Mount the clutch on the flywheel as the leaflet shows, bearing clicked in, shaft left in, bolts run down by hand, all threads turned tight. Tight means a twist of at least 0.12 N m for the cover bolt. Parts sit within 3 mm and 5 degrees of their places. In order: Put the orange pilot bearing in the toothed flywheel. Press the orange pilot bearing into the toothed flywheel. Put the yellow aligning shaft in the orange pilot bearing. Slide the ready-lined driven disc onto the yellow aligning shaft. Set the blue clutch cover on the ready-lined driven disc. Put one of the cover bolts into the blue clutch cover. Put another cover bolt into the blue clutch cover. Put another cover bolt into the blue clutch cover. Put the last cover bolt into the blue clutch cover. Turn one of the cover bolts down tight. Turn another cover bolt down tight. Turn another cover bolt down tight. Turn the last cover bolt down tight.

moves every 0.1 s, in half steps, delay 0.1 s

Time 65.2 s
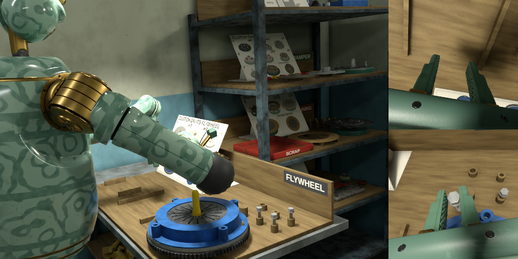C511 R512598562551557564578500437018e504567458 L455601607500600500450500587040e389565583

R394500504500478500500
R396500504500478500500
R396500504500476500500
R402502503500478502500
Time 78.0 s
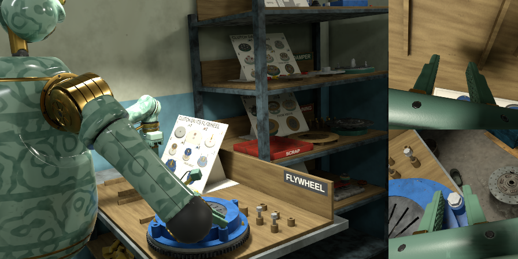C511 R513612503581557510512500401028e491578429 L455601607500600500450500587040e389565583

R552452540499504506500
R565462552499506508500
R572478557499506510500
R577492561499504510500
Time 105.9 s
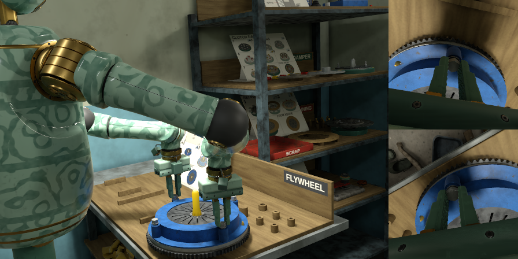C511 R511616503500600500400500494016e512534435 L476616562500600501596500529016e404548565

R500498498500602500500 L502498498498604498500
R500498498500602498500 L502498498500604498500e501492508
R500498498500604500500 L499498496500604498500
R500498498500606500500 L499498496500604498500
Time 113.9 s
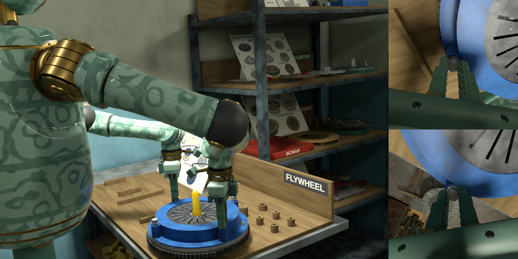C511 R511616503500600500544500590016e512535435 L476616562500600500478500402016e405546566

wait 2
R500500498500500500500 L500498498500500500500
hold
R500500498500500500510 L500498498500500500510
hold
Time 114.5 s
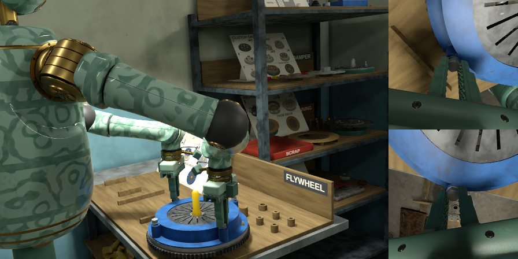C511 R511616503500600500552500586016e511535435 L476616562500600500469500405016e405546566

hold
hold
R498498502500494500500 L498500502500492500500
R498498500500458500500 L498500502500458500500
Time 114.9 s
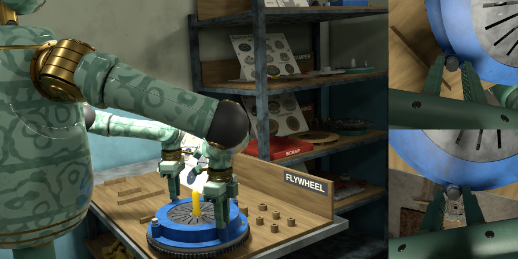C511 R512617502500600500552500586026e511535435 L476616561500600500469500405026e405546566

R500498500500420500500 L500500500500420500500
R500500500500406500500 L500500498500404500500e500496502
R500500500500402500500 L500500498500402500500
R500498500500400500500 L498498500500402500500
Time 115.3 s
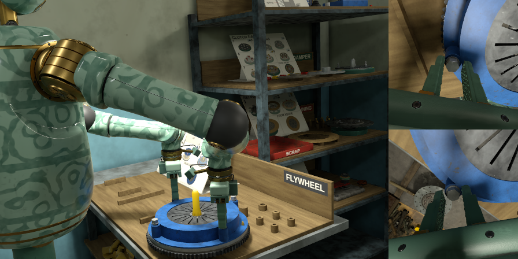C511 R512617502500600500495500600026e511535436 L476616562500600500529500404026e405546566

R498498498500402500500 L498498500500402500500
R498500498500402500500 L500498500500400500500
R500500500500402502500 L500500498500402500500
R500498500500402502500 L498500498500402502500
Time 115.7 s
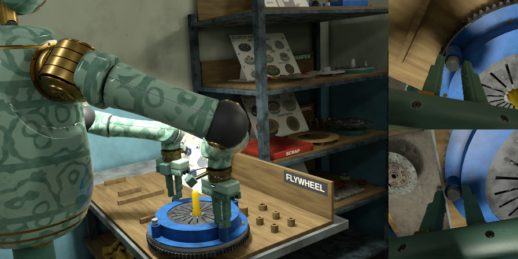C511 R511617502500600500427500568026e511535435 L476616562501600500587499451026e405547566

R500498500500400500500 L498500500500402502500
R500500500500402500500 L500498500500404500500
R498500500500402500500e503494504 L500498500500402500500
R498500500500402500500 L500500500500402500500
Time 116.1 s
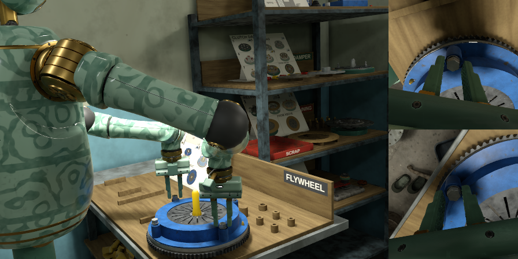C511 R512616502500600500400500508026e511535435 L476616562500600500599500515026e404548565

R500498500500402500500 L500500500500402500500
R500498498500402502500 L498500500500402502500e500500500
R500498498500404502500 L498498500500402502500
R500500500500402500500 L500498500500400500500
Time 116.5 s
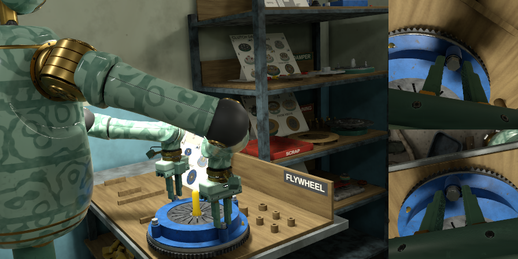C511 R512616502500600500428499430026e512534436 L476616562500600500554500584026e405548564

R500500500502400500500 L500500498500402500500
R498500500500400500500 L498500500500402500500
R498498500500402500500 L498498500500402500500
R500498500500402500500 L500498500500402500500
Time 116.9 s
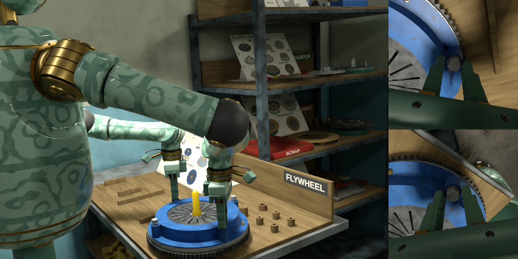C511 R512617502500600499487499401026e512534436 L476616562501600500490500599026e404549564

R500498500500408502500 L500500500500408500500
R500500500500444502500 L498500500500442500500e500498500
R500500500502482500500
hold
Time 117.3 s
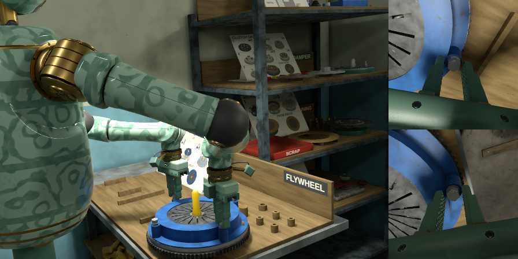C511 R512616503500600499547500412026e512534436 L476616562501600500433500575026e404550563

R500498498500502500474 L500500500500500500474
R500498500
L500498498
L500498498
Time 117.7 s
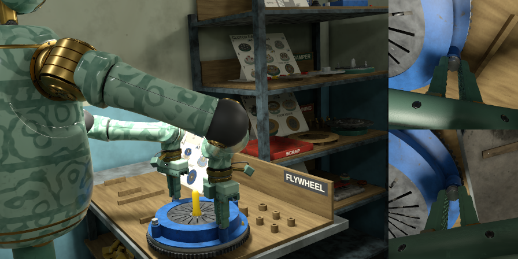C511 R511617503500600500548500412016e512534436 L476616562500600500432500574016e404550563

R500498500500506500500 L500498498500508500500
R500498500500542498500 L500498498500544500500
R500498500500582498500 L500498498500582500500
R500498500500598500500 L500498498500596500500
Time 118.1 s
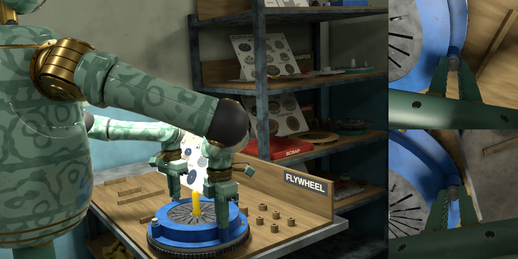C511 R511617503500600500526500404016e511534436 L476616562500600500452500588016e404549563

R500498500500600500500 L500498498500598500500
R500498498498600498500 L500498498500598500500
R500498498498602498500e504492503 L500498498500598500500
R500498498500602498500 L500498498500598500500
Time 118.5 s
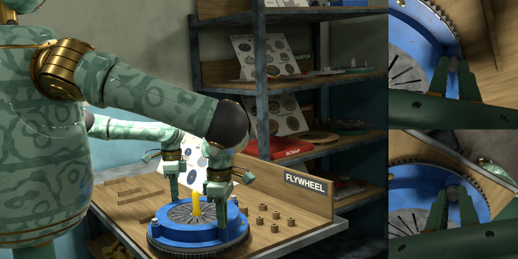C511 R511617503500600500451500413016e512534436 L476616562500600500526500597016e404549564

R500498500500600500500 L500498498500598500500
R500498498500600500500 L500498498500598500500
R500498498500602500500 L500498500498598500500
R500498498500602500500 L500498500498600500500e501492506
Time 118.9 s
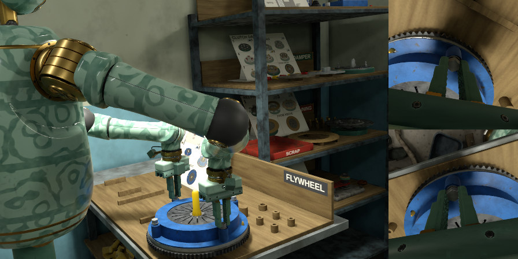C511 R511617503500600500407500463016e512534436 L476616562500600501580500560016e404548564

R500498498498602498500 L500498500500600498500
R500498498498602498500 L500498500500598498500
R500498498500602500500 L500498500500600498500
R500498498500600500500 L502498500500598498500
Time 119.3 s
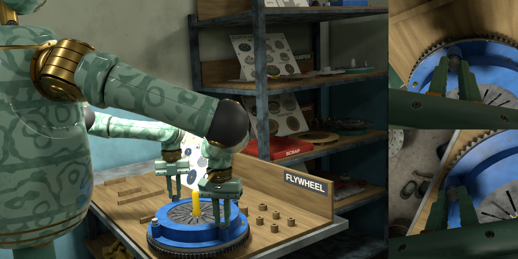C511 R512617503500600500413500549016e512535436 L476617562500600500598500478016e405547565

R500498498500600498500 L502498500500598498500
R500498498500600498500 L502498500500598498500
R500498498500594500500 L502498500500598498500
R500498498500560500500 L502498500500600498500e499492508
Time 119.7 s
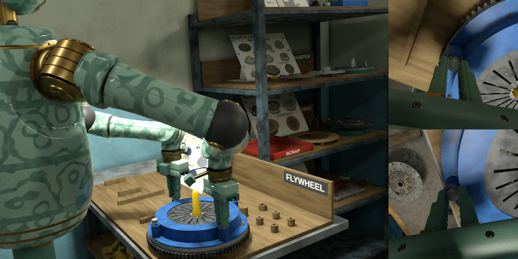C511 R511617503500600500471500596016e511535435 L476617562499600500555500417016e405547565

R500500500500522500500 L502498498500592498500
L502498498500558498500
L500498498500522498500
L500498498
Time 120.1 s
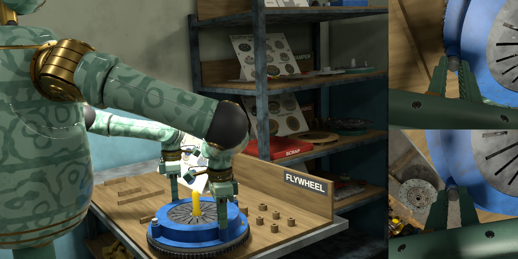C511 R511617502500600500488500599017e511535435 L476617562500600501507500400017e405546566

hold
R500500500498502498511 L500498498498502500511
hold
hold
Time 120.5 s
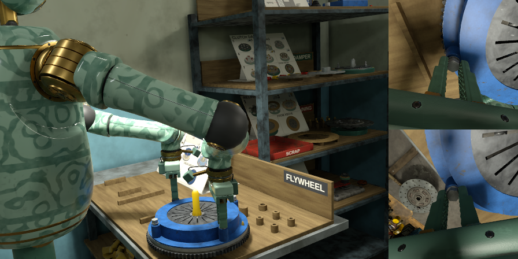C511 R511617503500600500488500599026e511535435 L476617562501600500505500400022e405546566

R500498498
R500494498 L498496500
R502480502500498500500 L496480497
R508460511500496500500 L491460491500496500500
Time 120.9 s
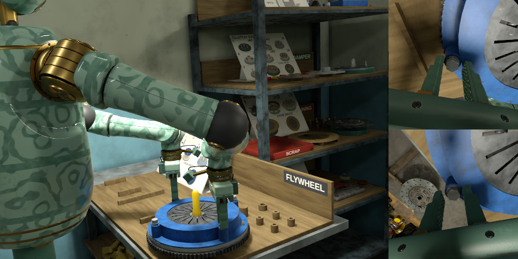C511 R512616502500600499489501599028e511535435 L476616562501600500505500400028e405546567

R520442528500490500500 L477442475500490500500
R532438544500484500500 L466436456500484502500
R536448560500480500500 L464446440500480502500
R534464572500478500500 L466462428500476502500
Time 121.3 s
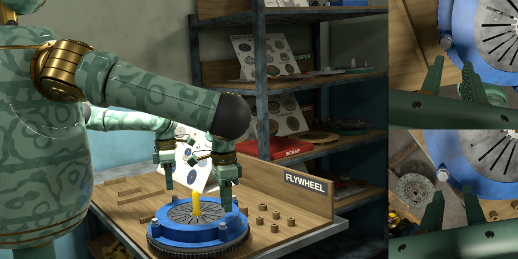C511 R516605508500600500481500598028e513531439 L472605556501600500512500401028e401544573

R527482581500474500500 L471482417498472502500
R524492590500470500500 L474494407498470502500
R520502592500470500500 L475502404500472502500
R518510590502472498500 L480510406500472502500
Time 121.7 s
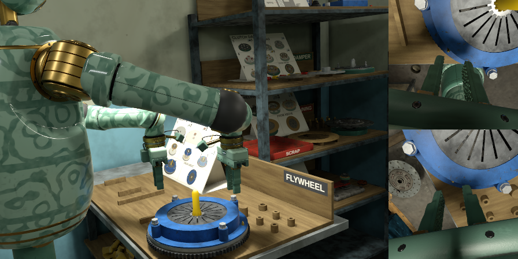C511 R523600529499600499459500591028e512532462 L465600536501600500534500406028e402545571

R507528584502476498500 L491528414498474500500
R498544575502478498500 L500542423498478500500
R491548558502484498500 L504544441500484500500
R491540539502482498500 L506538457500482500500
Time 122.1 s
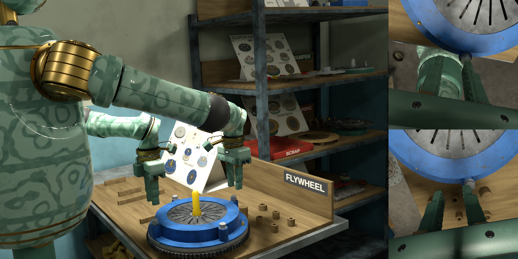C511 R524607546499600499444500583028e503536481 L463607518500600500551500414028e406550561

R495522521502450498500 L505520477500450500500
R499506506502416500500 L501506492500414500500
R500502500502402500500e502496500 L498500500500400500500
R500502498500398500500 L498498502500396500500
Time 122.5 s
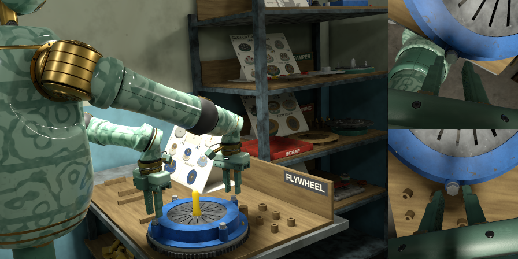C511 R524611550500600500412500548028e500537485 L464611513500600500585500447028e406551558

R500498500500398500500 L500500500500396500500
R500498500500398500500 L500500500500396500500
R500500500500398500500 L500498500500396500500e495508495
R498500500500396500500 L500498500500396500500
